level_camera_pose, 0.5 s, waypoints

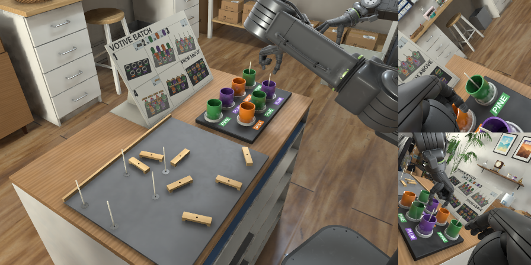R 480 475 1150, -34 90 -28, -94 -34 5, 81, tips 13 -10 103, 18 89 104, 3 90 105, -11 90 102, -24 88 86. L 255 527 1040, -1 100 0, 67 0 -74, 21, tips 12 -16 104, 13 -63 106, 5 -36 62, -8 -34 55, -18 -33 50. Base. Camera 662, 0 62 79, 100 -1 0
R620619538466590472406466505081t500500500i500500500m500500500r500500500l500500500 L564632510499600500567500426021t500500500i500500500m500500500r500500500l500500500 B500500500

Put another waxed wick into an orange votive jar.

R620619537466590472406466505081 L534625476499600500567500426021
